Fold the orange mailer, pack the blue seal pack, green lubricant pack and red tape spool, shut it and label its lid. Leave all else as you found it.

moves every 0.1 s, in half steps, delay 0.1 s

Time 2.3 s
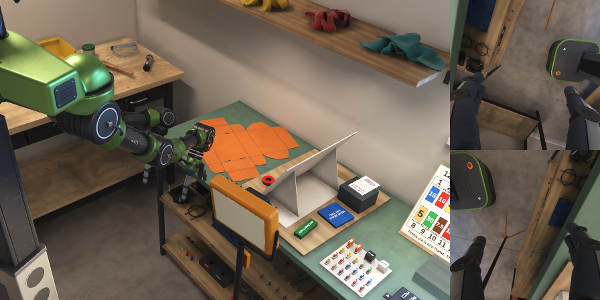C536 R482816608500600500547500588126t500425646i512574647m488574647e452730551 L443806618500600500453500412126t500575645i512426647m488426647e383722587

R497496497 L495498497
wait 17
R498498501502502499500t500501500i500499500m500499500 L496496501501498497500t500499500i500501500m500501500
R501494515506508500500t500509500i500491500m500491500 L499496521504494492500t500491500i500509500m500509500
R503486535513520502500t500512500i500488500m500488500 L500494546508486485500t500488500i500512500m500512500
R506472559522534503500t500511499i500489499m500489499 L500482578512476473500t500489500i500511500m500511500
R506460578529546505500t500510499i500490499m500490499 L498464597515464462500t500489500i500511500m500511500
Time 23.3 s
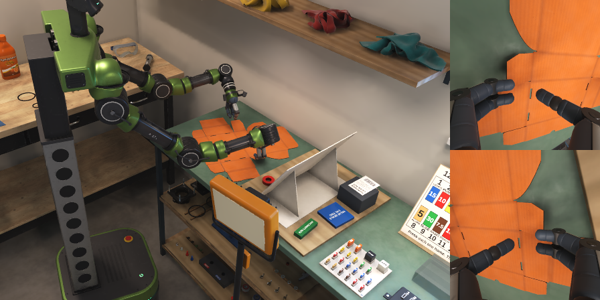C536 R552821676495594533534533412030t500476630i512523631m488523631e476780621 L528821744516594471529468410030t500525629i512477631m488477630e435769739

R513566506 L511566503
R503540501
R497504505504502499500 L498502494497498499500
R491474511506500500500 L499472485495500497500
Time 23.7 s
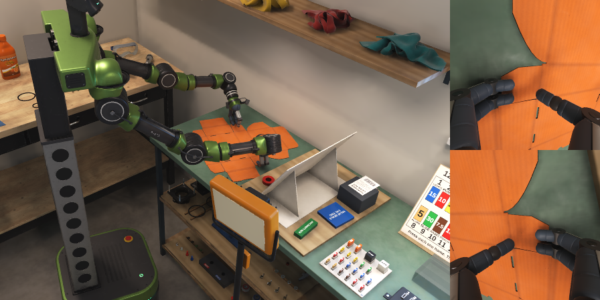C536 R554829677495594535534534412030t500476630i512523631m488523631e478778621 L531829744517594470529466411030t500525629i512477631m488477630e440760741

R487456523507500502500 L503454472495500497500
R484448535 L506446460
R481450546 L509450451497500499500
R478458555 L513458443
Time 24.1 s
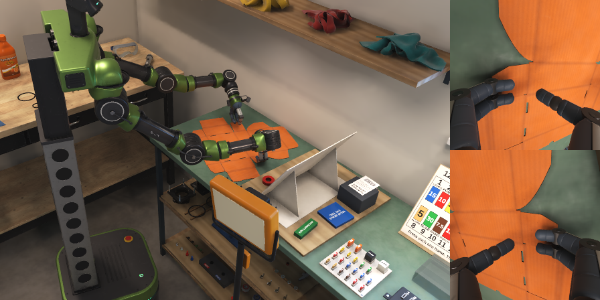C536 R552822682494593537533537413030t500476630i512523631m488523631e477778622 L532822739518593468528463411030t500525629i512477631m488477630e438765738

R477472560504500501500 L516474438495500497500
R475490561511500501500 L518488438492500494500
R476508556513500500500 L515506443491500492500
R479522551 L512522448
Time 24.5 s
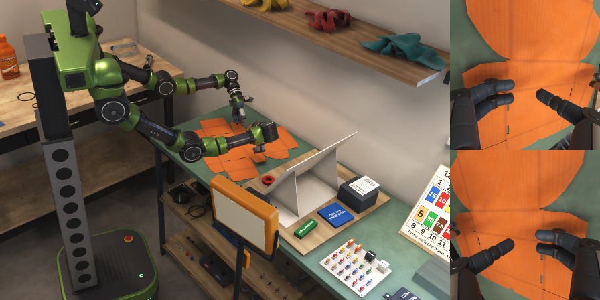C536 R548819691493591541533541415030t500476630i512523631m488523631e475779626 L536819729520591464527460413030t500525629i512477631m488477630e438767733

R481534540505500496500 L509536457498500492500
R488544527505500490500 L505544469501500489500
R490546516505500488500 L500546481503500489500
R494542506505500488500 L498540492503500489500
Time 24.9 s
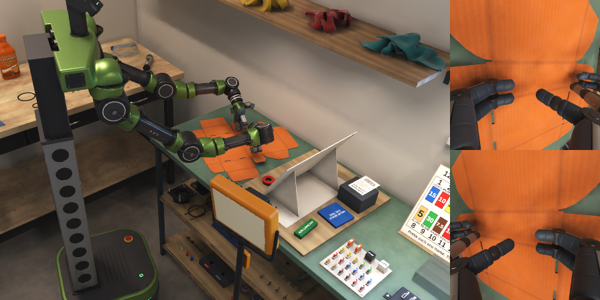C536 R546826697497590544535542416030t500476630i512523631m488523631e473781628 L537826723524590464525458413030t500525629i512477631m488477630e438770731

R496528501 L497526497
L496514499503500495500
R496490499 L496488499
R496456501 L496454499
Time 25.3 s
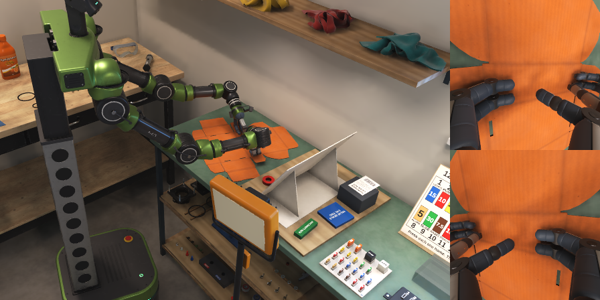C536 R546828697500590544537541417029t500476630i512523631m488522630e472782627 L537829723528590466524459412030t500525629i512477631m488478630e437771730

R496418501492502501500 L497416499506498504500m500498501
R496386501479502499500 L497386497516498512500m500499501
R481390479472504499500 L470392504522496516500
R460412441477504499500 L431414520519498513500
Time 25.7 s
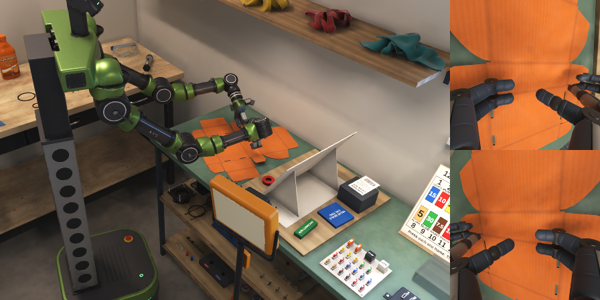C536 R546814697501593537536534413030t500476630i512523631m488523631e472782629 L537814723524593472526466410031t500525629i512477631m488477631e436773728

R439444408485502499500 L393446535514498510500
R426466389489502497500 L373466541510498505500
R415486387491500499500 L363486538508498506500
R411504388489500499500 L359504533508498506500
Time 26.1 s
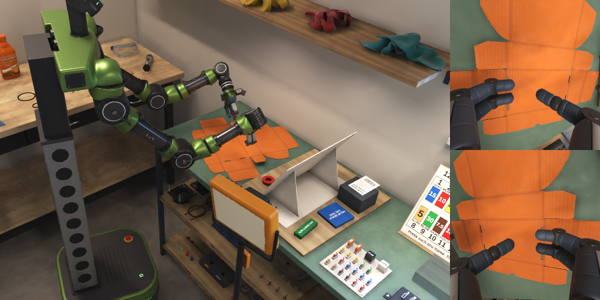C536 R536807681503596529535527410030t500476630i512523631m488523631e464791623 L519807729520596479529474408031t500525629i512477631m488476631e425785728

R407526394490500501500 L361524526508500506500
R405544402490500501500 L365542519508500506500
R406560411492500501500 L372560512508500506500
R405574421491500499500 L378576506506500506500
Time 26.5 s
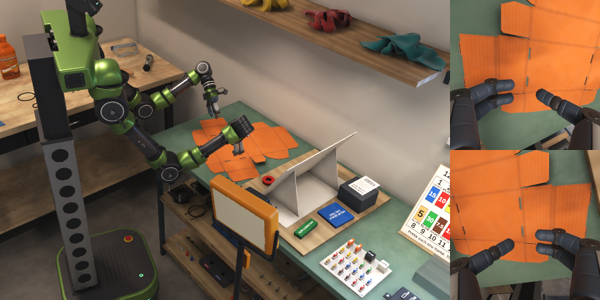C536 R521812665503597524535522409030t500476630i512523631m488523631e451801615 L497812733518597484530479407031t500525629i512477631m488476631e410797726

R416576435491500499500 L393578501506500504500
R431568451 L415568498506500504500
R454548469494500500500 L444548495
R475528483
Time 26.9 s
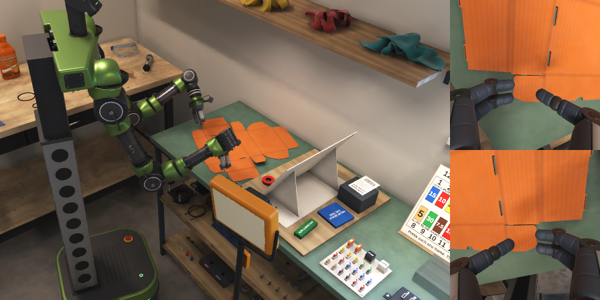C536 R509824655504598521535518408030t500476630i512523631m488523631e436808610 L482824733516598487531482407031t500525629i512477631m488476631e396805721

L489512499
hold
hold
hold
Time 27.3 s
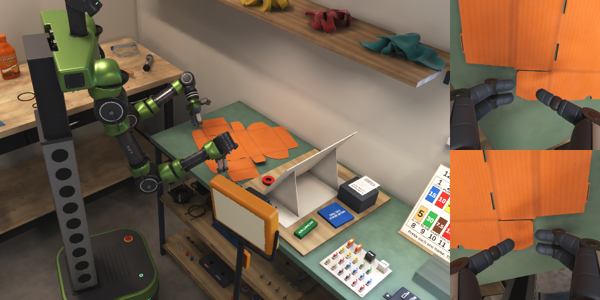C536 R508825654504598520535517408030t500476630i512523631m488523631e435808610 L481825733516598487531483406031t500525629i512477631m488476631e395806721

R540488514503500501500 L540488514497500499500
R585480529504500501500 L583480530495500497500
R624472544507500502500 L623472542493502498500
R636476549509500501500 L637474546493502498500
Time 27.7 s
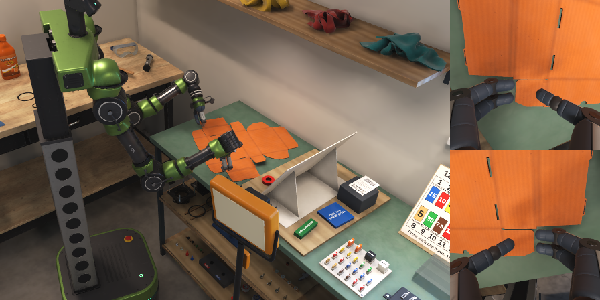C536 R518823658503598521534519408030t500476630i512523631m488523631e445804612 L491823736516598485531480407031t500525629i512477631m488476631e404801725

R638478548509500501500 L639478547492502496500
R635482547509500501500 L635482547494500494500
R628494545508500499500 L628494545494500494500
R621508543508498499500 L621508543494500494500
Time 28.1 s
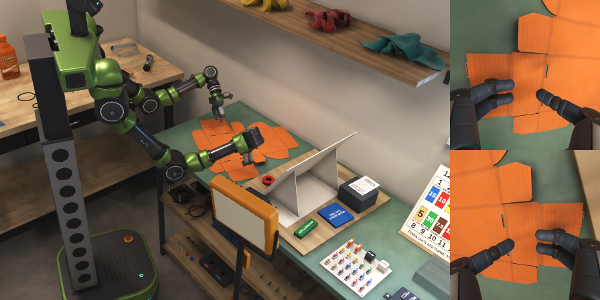C536 R541821666501597526534524409030t500476630i512523631m488523631e464792617 L514821744517597480529476407031t500525629i512477631m488476631e422786734

R597528534 L598528536
R569544524506500498500 L569542526496500495500
R538552513 L536550514
R515550506 L514548504
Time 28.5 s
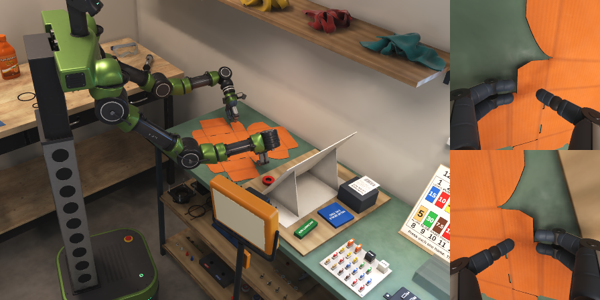C536 R555827671501596529535527410030t500476630i512523631m488523631e476781619 L528827749519596477529473408031t500525629i512477631m488476631e434769740

R503534501 L499534498
L497518497
R493508504502500499500 L498508492
R492504513503500501500 L502504487498500501500
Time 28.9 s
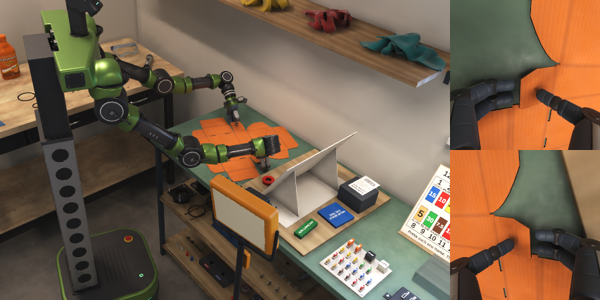C536 R555831672502596529535527410029t500476630i512523631m488522630e476780619 L528831749520595478529473408031t500525629i512477631m488477630e435767740

R490502520 L503502478497500499500
R489500525505500503500 L506498473496500499500m500500501
R489494525507500502500 L504494473493500498500
R489488518509498503500 L503486478491502497500
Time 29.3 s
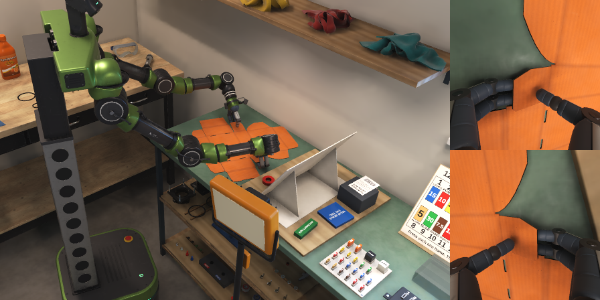C536 R554831675501595531535529411029t500476630i512523631m488522630e476780620 L530831746520595476529471409030t500525629i512477631m488478630e436767739

R490478516510498505500m500501501 L501476483489502497500m500499501
R492466515513498506500 L501466483486502496500
R491458518511500507500 L502458480487500498500
R488454523 L502454474
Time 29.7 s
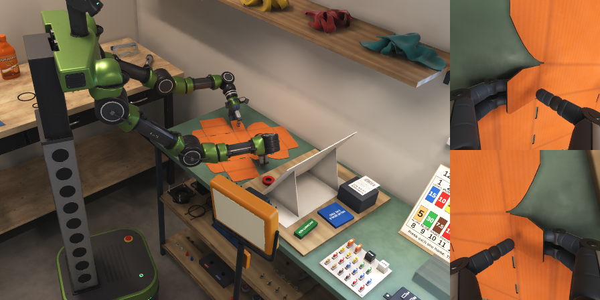C536 R553827678497593537534536413030t500476630i512523631m488523631e476780621 L531827743521593469527464411031t500525629i512477631m488477631e436767739

R490464520 L501462477
R492478513
L498490492
Ri500499500
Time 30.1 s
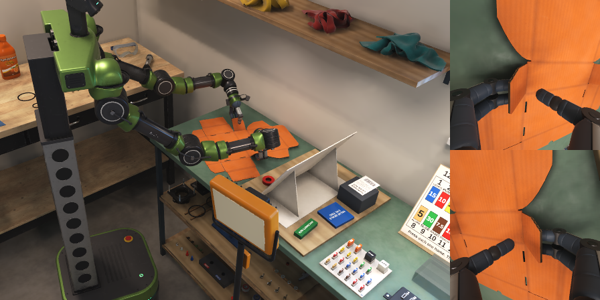C536 R552822680496592538534537413030t500476630i512524631m488523631e476780622 L531822740521592468527463411031t500525629i512476631m488477631e436768738

Li500501499
hold
Li500502499
Li500502500
Ri500498500
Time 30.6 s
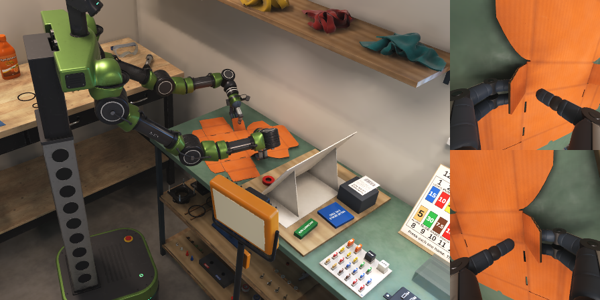C536 R552822680496592538534537414030t500476630i512524631m488523631e476780622 L532822740521592467527463411031t500525629i512477630m488477631e436768738

hold
hold
hold
R492486513 L499486485
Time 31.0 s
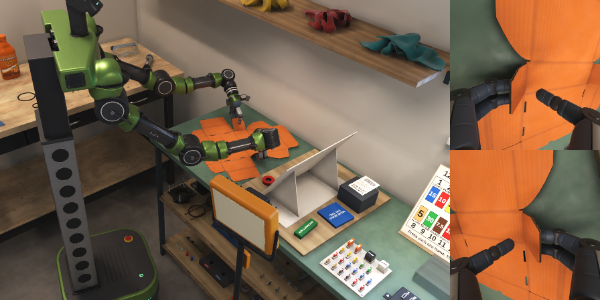C536 R552822680496592538534537413030t500476630i512523631m488523631e476780622 L532822740521592468527463411031t500525629i512477631m488477631e436768738

R488478527i500499499 L505476471
R484472541 L509472457
R481478546 L512476452
R479490551505498503500 L514490447496502499500
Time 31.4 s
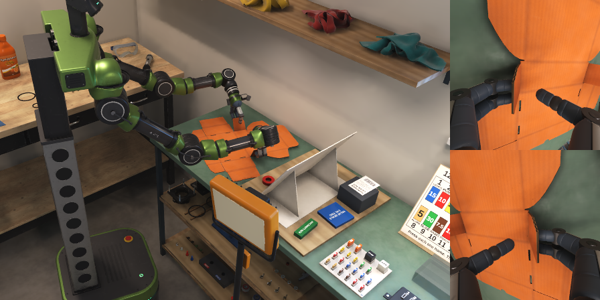C536 R551819685496592538534537413030t500476630i512523631m488523631e475780624 L533819736521592468527463411031t500525629i512477631m488477631e436770735

R477504554510498505500 L516504444489502499500
R479518553 L516518444
R482528548507500502500 L514528451493500498500
R484540535505500496500m500499500 L507540464499500492500i500500499m500501499
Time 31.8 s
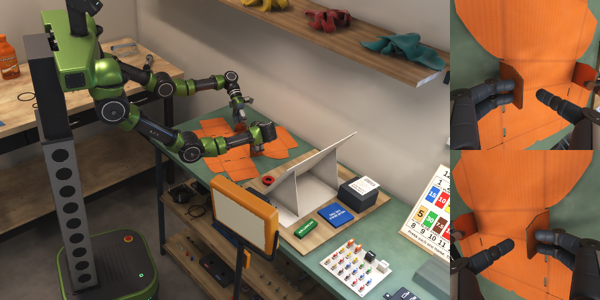C536 R548820693494591542534541415030t500476630i512522630m488524631e475779627 L536820727521591464527459413030t500525629i512478631m488476631e439767732

R488546523505500490500i500501501 L502546474503500489500i500499500
R491546511505500488500 L498544486505500488500
R493538504503500491500 L498536492503500491500
R496524501502500493500m500501500 L497524497502500493500m500499501
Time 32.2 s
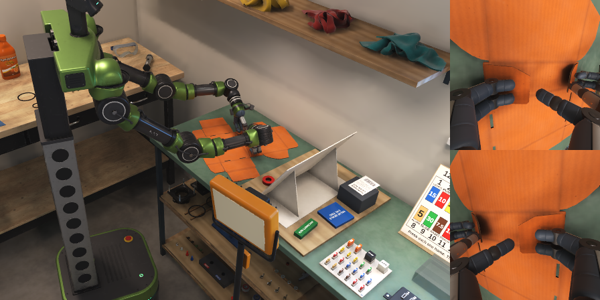C536 R546828697498590544536542416029t500476630i512523631m488522630e472782628 L537827723525590465524459412030t500525629i512477630m488478630e437771730

R497508499 L496508499
R498478501497500499500m500503502 L496476499503498501500m500498502
R497444499492502502500 L498442501504498507500
R499408498485504501500m500503502 L499406503512496511500m500497502
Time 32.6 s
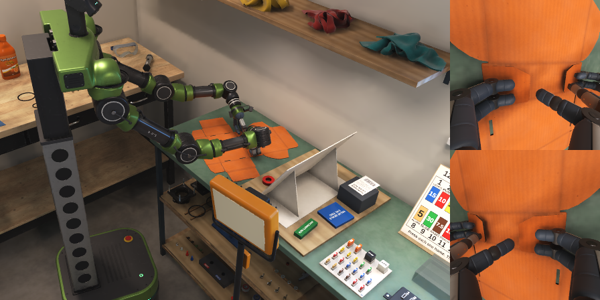C536 R546827697500590543536540416029t500476630i512523631m488522630e472782628 L537827723526590466524460412030t500525629i512477630m488478630e436772730

R494388489479504499500m500502501 L489388506518498511500
R474400460478502497500m500501500 L452402515518498511500m500499500
R451424428482502497500m500499500 L414426528515498508500m500501499
R432454400487502498500 L381454536511498507500
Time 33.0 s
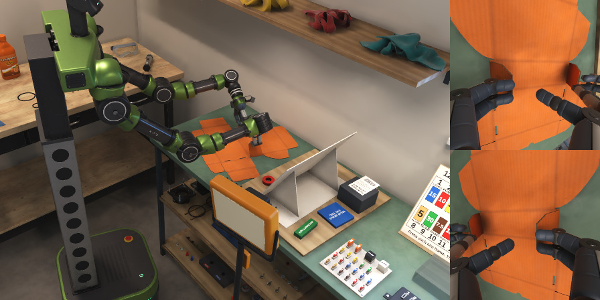C536 R545811694501594533535531412030t500476630i512523631m488524631e471784628 L534812725522594474527469409031t500525629i512477630m488476631e434776728

R418472390491502499500 L367472537508498506500
R411492388491500499500 L361492532508500506500
R406510392492500501500 L360510529508500506500
R405532401490500501500 L362532522508500506500
